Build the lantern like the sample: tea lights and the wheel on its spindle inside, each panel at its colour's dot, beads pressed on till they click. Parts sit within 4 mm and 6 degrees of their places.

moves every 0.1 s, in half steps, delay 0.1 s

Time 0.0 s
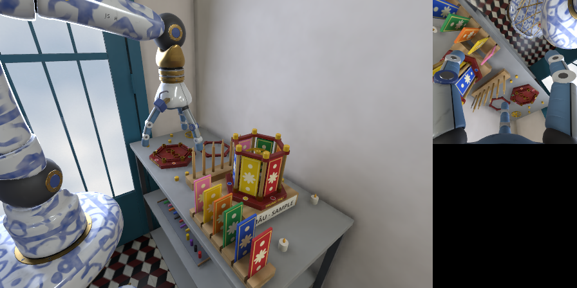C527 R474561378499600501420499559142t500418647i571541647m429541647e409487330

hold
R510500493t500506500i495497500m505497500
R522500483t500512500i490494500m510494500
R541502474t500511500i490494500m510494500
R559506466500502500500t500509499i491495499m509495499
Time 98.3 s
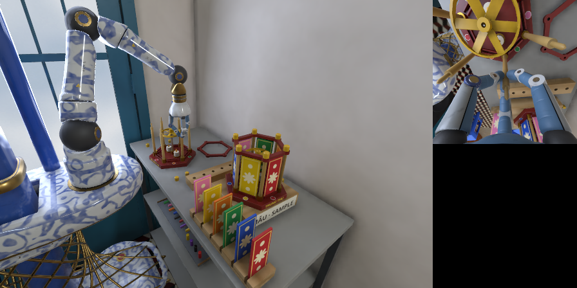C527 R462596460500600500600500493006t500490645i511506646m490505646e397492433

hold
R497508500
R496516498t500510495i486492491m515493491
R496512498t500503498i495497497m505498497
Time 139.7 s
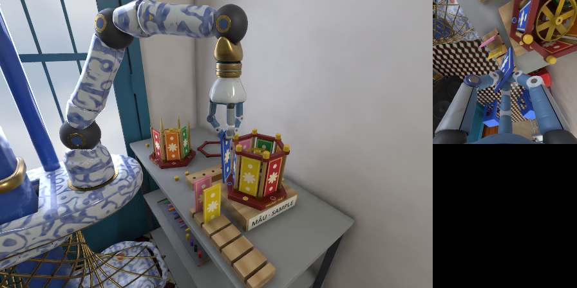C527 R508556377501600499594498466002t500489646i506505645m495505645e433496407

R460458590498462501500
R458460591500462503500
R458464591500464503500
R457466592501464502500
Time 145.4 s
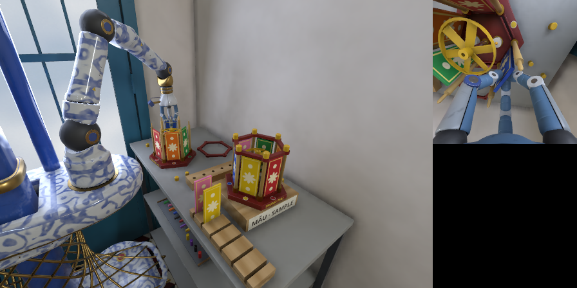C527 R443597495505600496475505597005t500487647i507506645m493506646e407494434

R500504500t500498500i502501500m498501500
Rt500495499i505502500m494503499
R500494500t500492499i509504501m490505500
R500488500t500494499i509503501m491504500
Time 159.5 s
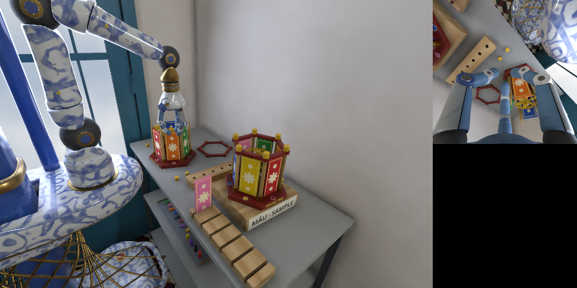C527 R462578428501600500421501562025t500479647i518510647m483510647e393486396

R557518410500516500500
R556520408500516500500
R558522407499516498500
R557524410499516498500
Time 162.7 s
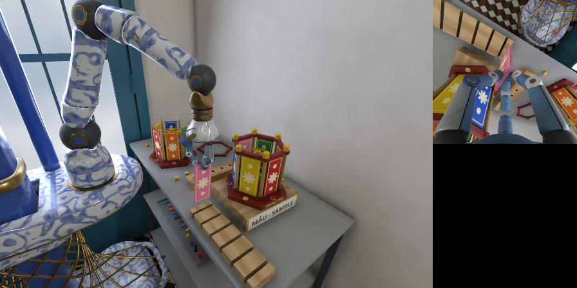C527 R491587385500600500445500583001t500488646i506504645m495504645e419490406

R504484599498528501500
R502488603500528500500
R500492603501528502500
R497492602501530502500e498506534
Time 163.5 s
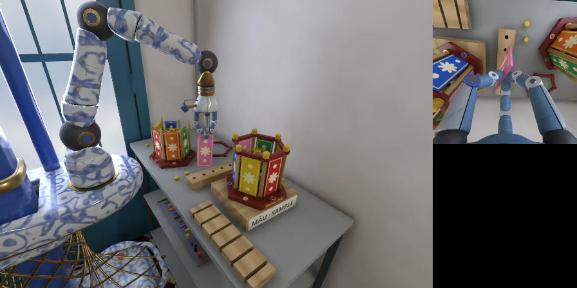C527 R491581432499600498487502599001t500488646i506504645m495504645e416491418

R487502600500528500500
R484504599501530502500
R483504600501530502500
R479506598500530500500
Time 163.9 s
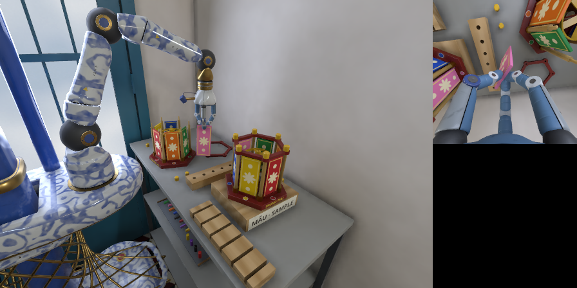C527 R488582451498600498506502600001t500488646i506504645m495504645e417494427

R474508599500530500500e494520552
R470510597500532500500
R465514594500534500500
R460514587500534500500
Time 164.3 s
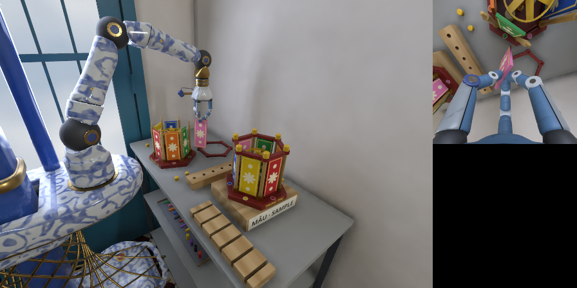C527 R482583477497600497533504594001t500488646i506504645m495504645e417499439

R456516575499534498500
R451516562497536500500
R445514534498534501500
R443514500500532500500
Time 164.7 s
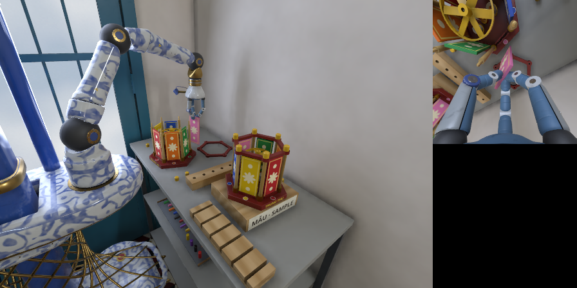C527 R474587492497600496554505584001t500488646i506504645m495504645e413503447

R450508477500526500500
R467502470500518500500
R482500476500510500500
R493500488
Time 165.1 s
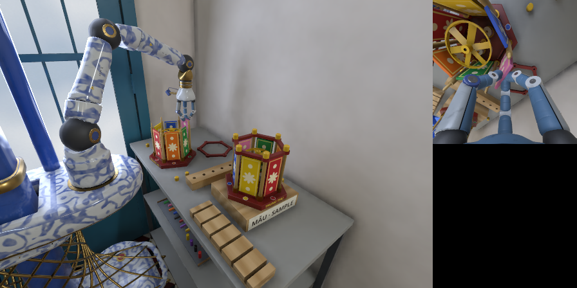C527 R462589491496600497572505569001t500488646i506504645m495504645e407499443

hold
hold
hold
R500502500499502498500
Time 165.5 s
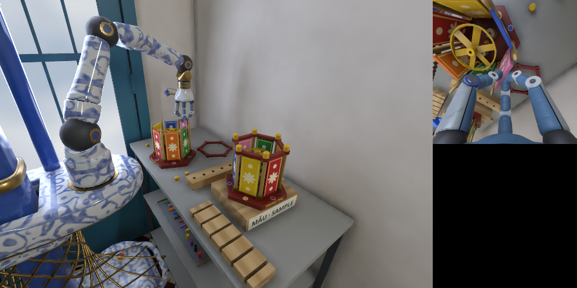C527 R461589489496600497573506568001t500488646i506504645m495504645e406498442

R502506499498504497500
R500512497498502497500
R500516497
R500516500
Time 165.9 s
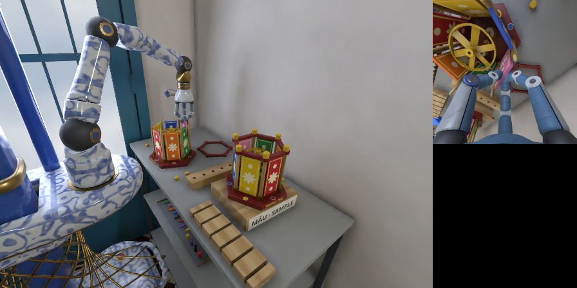C527 R461591489497600495574505567001t500488646i506504645m495504645e406498442

R500516500
hold
R500502500
hold
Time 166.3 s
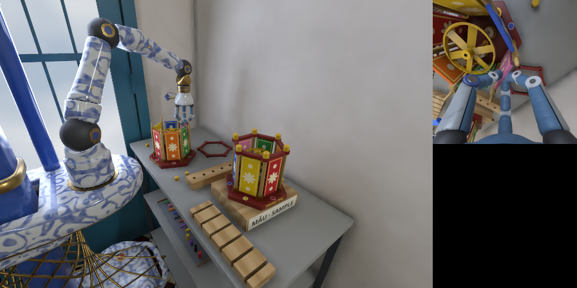C527 R461594489497600495574505567001t500488646i506504645m495504645e406499443

hold
R500500500500496500500t500514492i485490489m515490490
R500502500500494500500t500512494i488492492m512492493
R500504500500496500500t500510495i490493493m510493494
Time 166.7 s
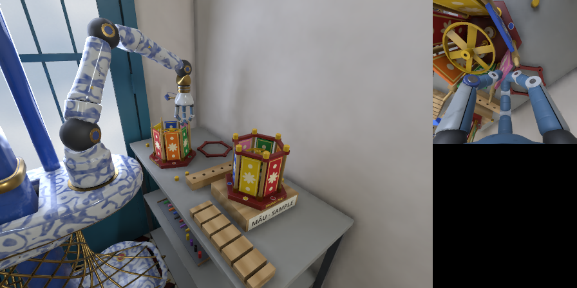C527 R461594489497600495574505567001t500488646i506504645m495504645e406499443

R497506500t500509496i492494495m508494495
Rt500508496i493495495m507494495
R500504500i493495496m506495496
Rt500507496i494495496
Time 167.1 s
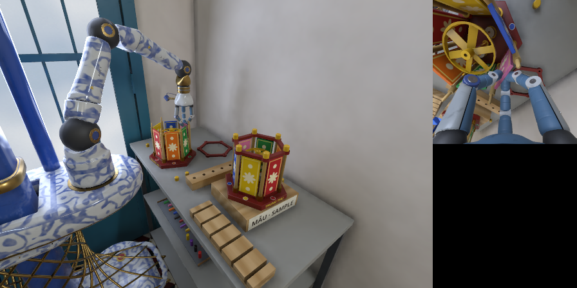C527 R461595489498600495572505569002t500487647i506505645m495505645e406499443

Rt500507497m505495497
Rt500505498i496497498m504497498
Rt500502499i498499499m501499499
R500506500t500499500i501500500m500501500e495504506
Ri501500500m499500500
R500504500t500499500i501501500m499501500
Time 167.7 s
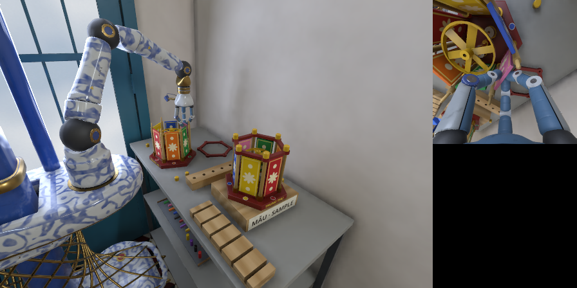C527 R461595489498600495572505569005t500486647i507505646m494506646e406499444

Rt500498500i502501500m498501500
R500502500t500495500i507504500m494503500
R500496500t500492500i510505500m490505501
R500488500t500495500m491504501
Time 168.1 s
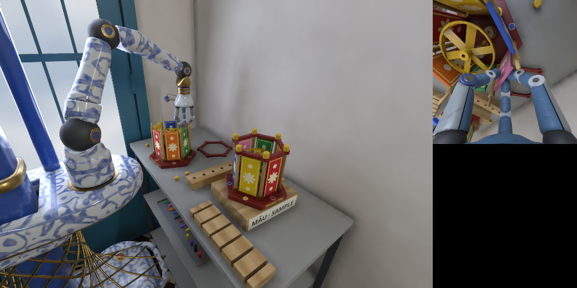C527 R461596489498600495572505569011t500483647i510507646m491507646e406499445

R502484499m493502501
R502484499
R500484500i502500501
R497482500
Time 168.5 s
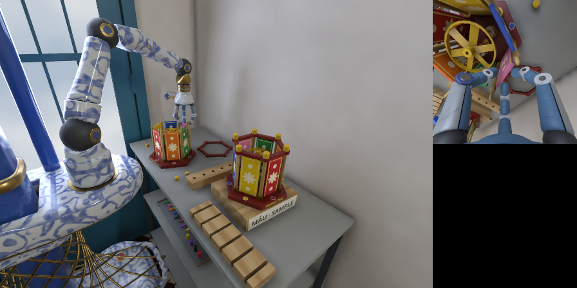C527 R461592489498600495572505569027t500478647i518511646m481510647e405499443

R500480500i501500500
R500480500
R500482500
R500484500
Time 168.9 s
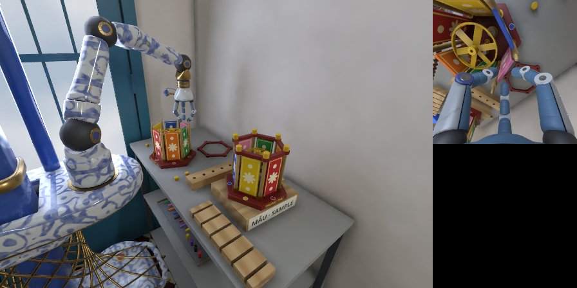C527 R461588489498600495572505569028t500478647i519511646m481510647e405498442

hold
R500498500
hold
hold
R495492496500508500500
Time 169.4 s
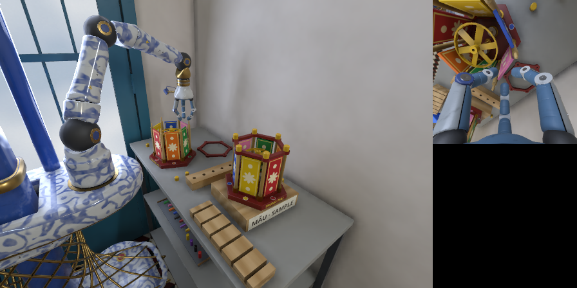C527 R461587489498600495572505569028t500478647i519511646m481510647e405497441

R489484496500516500500
R486484491502526499500
R484488485500534497500
R482490483499536498500
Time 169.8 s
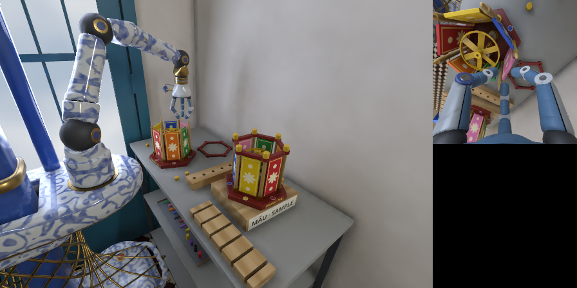C527 R459584488498600496582504557028t500478647i519511646m481510647e403496439

R484492482499536498500
R486494481500536497500
R484494479499536498500
R487496480500536500500
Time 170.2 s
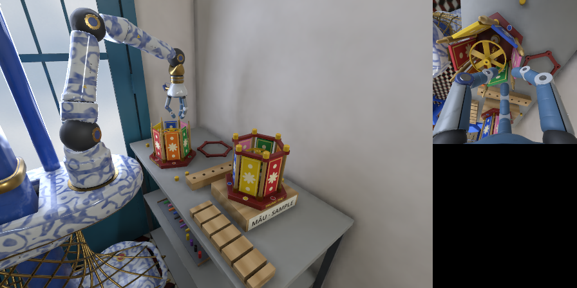C527 R455582483498600497595503532028t500478647i519511646m481510647e400493434

R489496478502538499500
R488498477500538497500
R489498476499536498500
R490498477500536500500e490494483
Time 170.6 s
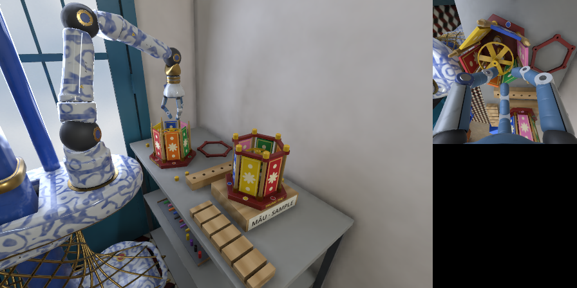C527 R452582478498600497600502504028t500478647i519511646m481510647e398491428

R492498476500536500500
R490500477499536498500
R493500478500536497500
R495500476500536497500
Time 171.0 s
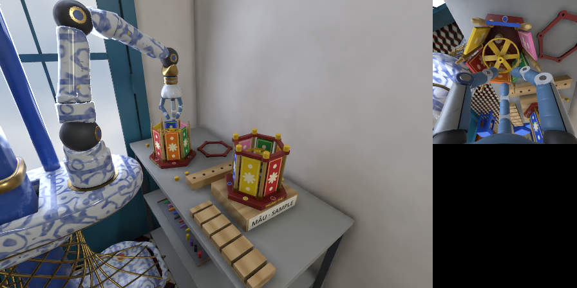C527 R450582473498600498597501476028t500478647i519511646m481510647e397489423

R495500476500536500500
R493502478500536500500
R495504476499538498500
R496502478499538498500
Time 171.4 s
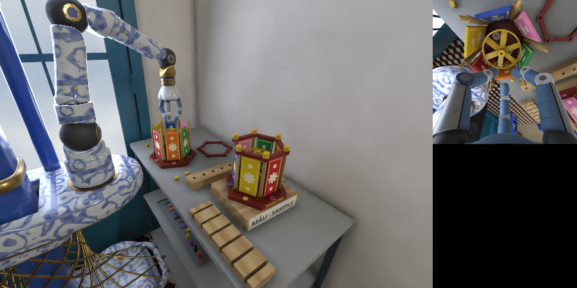C527 R449582468499600499586500449028t500478647i519511646m481510647e397488417

R498504481502536499500
R500506480502536499500
R498506481500536500500
R501506484500536500500
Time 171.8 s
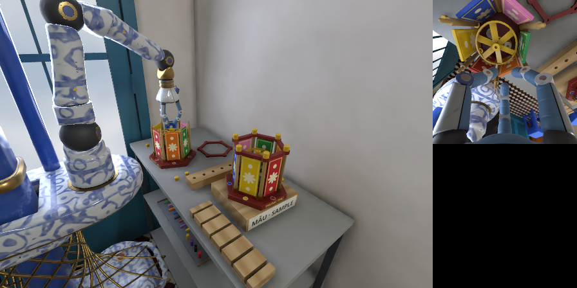C527 R449583464499600499568500427028t500478647i519511646m481510647e398487411

R502508486500536500500
R504510485502536499500
R505512486502536499500
R506512491500536500500
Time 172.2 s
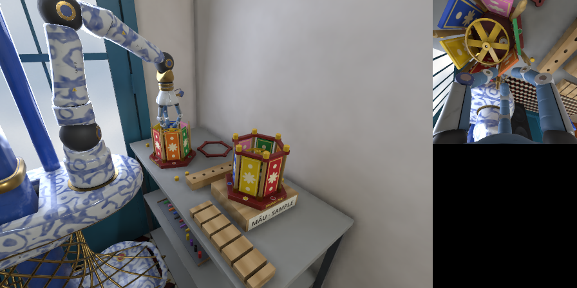C527 R449585461499600500548501413028t500478647i519511646m481510647e399486408

R506514495500532500500
R508512497499524498500
R506508498500516500500
R502504499500508500500
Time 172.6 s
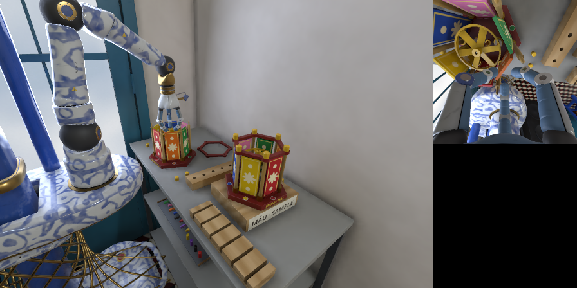C527 R451588459499600500525500403028t500478647i519511646m481510647e399487410

hold
hold
hold
R503516500
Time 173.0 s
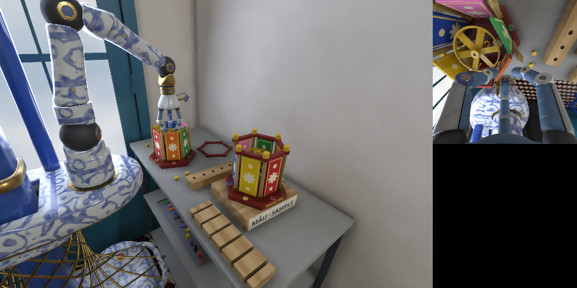C527 R451588459499600500523500403028t500478647i519511646m481510647e399487410

R503532500
R501532502502502499500
R500526500t500504500i498499500m503499500
R499516498500500500500t500506500i496498500m505498500
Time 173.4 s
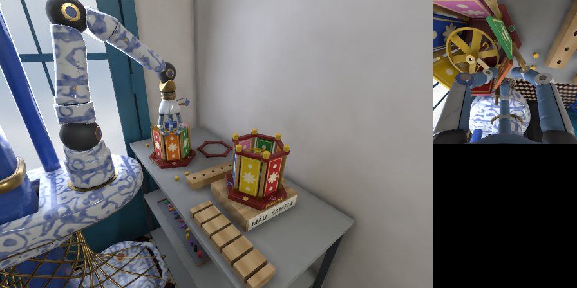C527 R451594459500600501522501402028t500478647i519511646m481510647e398487415

R500508500t500506500m505498500
Rt500506500i496498500m505497500
Rt500506500i496498500m505497500
Rt500506500i496498500m505497500
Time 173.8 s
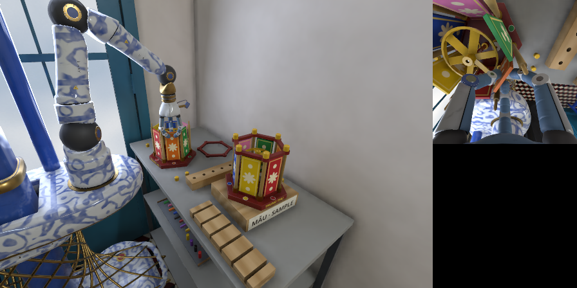C527 R451596459500600500522500402017t500485647i515509646m486508647e398488417

Ri496498500m505497499
Rt500500499i496497500m500499499
R500498500i496497500
R500494500i495496500
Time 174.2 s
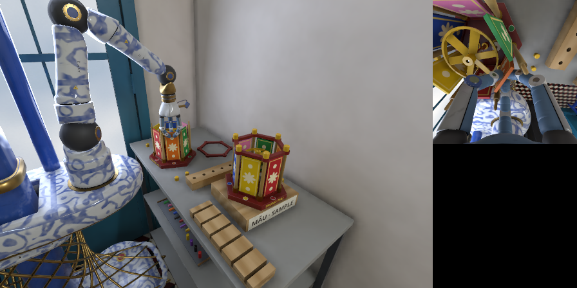C527 R451596459500600500522500402010t500487647i511507647m489507647e398488417

R500494497503500500500t500503499i498498499m502498499
R501498492506500501500t500510496i491494494m510494495
R502498489507498502500t500516492i485490489m517490490
R502498489507498502500t500518490i483488487m518488488
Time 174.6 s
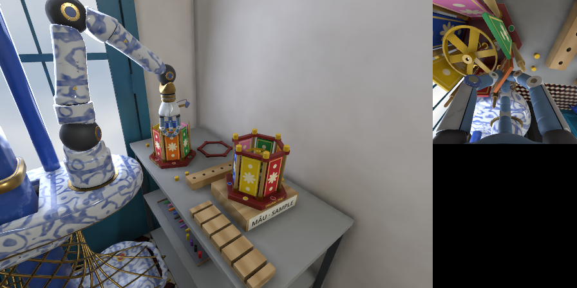C527 R451595458499600503522503403004t500488647i507506646m493506645e398487415

Ri484488487m516489488
hold
hold
R501502502500496500500t500515492i486490490m513490490
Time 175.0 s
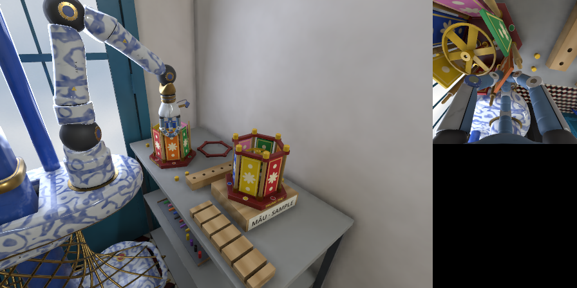C527 R451595457498600505523506403002t500489646i506505645m494506645e399487412

R501504502500492500500t500513493i489491492m510492492
R501504502500494500500t500511495i491492494m508493495
R502504499t500510496i493493495m507494496
Rt500509496i494494496m506494497
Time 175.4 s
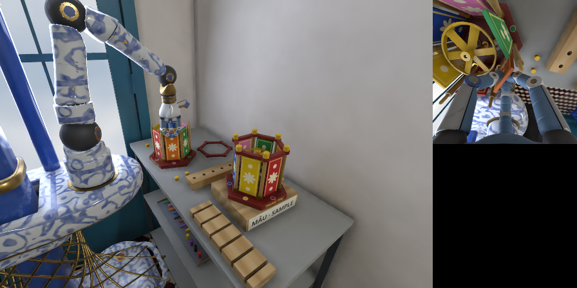C527 R452596457498600505527506404003t500489647i506506645m494506645e399487413

R500502500t500508496m505495497
Ri495494496
hold
Rt500506497i497496497m503497497
Rt500502499i499499499m501499499
R500502500t500499500i501500500m499500500
R500504500t500499500i501500500m499500500
R500504500t500498500i502501500m498501500
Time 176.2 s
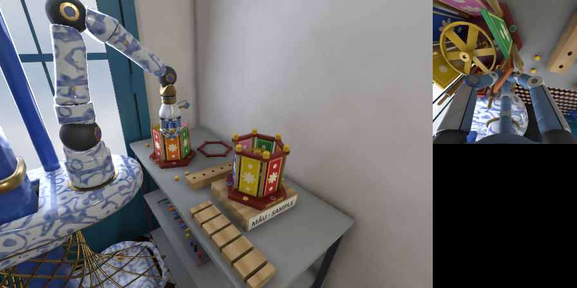C527 R452596457498600506526506404006t500487647i507507646m493506645e399487414

R500504500t500498500i502501500m498501500
Rt500495499i506503500m494503500
R500494500t500492499i510504501m491504501
R500488500m491503501
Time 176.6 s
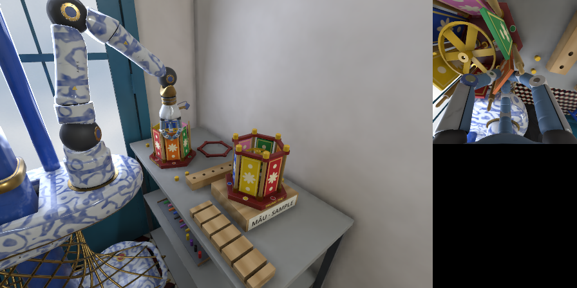C527 R452597457498600505527506404011t500484647i510508645m490508645e399487415

R500484500t500497500m494502501
R500484500
R502484499i502500500
R502482499
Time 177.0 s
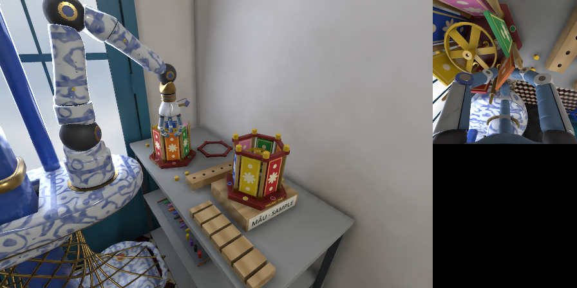C527 R452594457498600506527506404027t500478647i518511646m482511646e399487412

R500480500
R500480500
R500482500
R500484500
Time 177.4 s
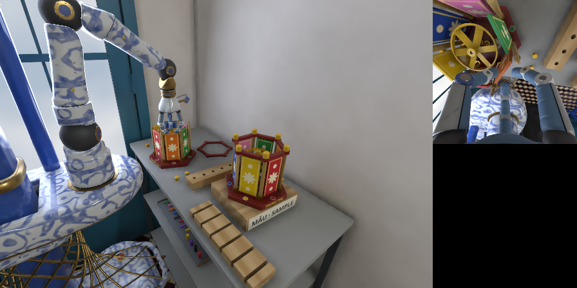C527 R452589457498600506527506404028t500478647i519511646m481511646e400486407

hold
hold
hold
R500486503500492500500
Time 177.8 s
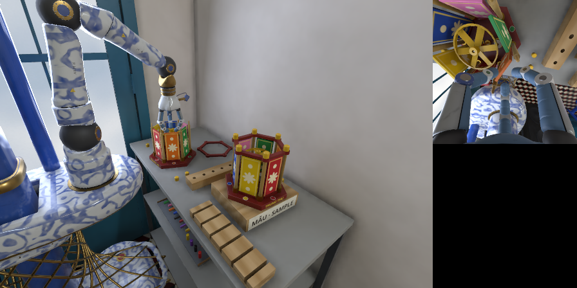C527 R452588457498600506527506404028t500478647i519511646m481511646e400486406

R500474503499482498500
R502470506499472498500
R507472512499466498500
R509476518499462498500
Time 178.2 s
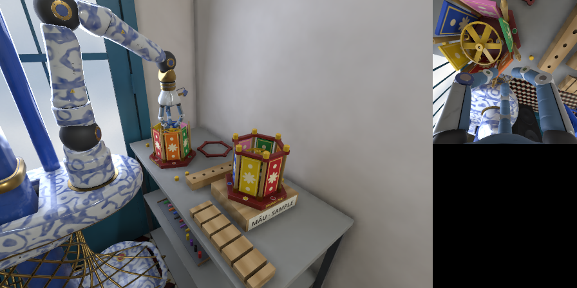C527 R452582459498600505542505409028t500478647i519511646m481511646e400486403

R511482522499462498500
R517488522498462497500
R519492526499462498500e488506551
R520498527499462498500e490508560
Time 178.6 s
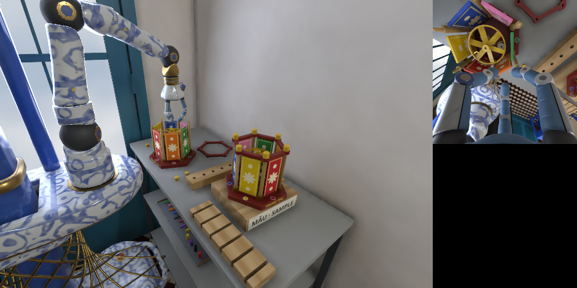C527 R454579463499600503564503423028t500478647i519511646m481511646e399487409

R520502527499462498500
R522510526499462498500
R524516525499464498500
R523526520499464498500
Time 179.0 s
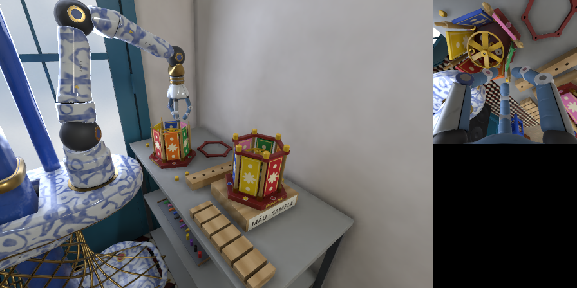C527 R460580469499600502586501448028t500478647i519511646m481511646e398489422

R518532514499466498500
R511532504500474500500
R504528495500482500500
R501516494
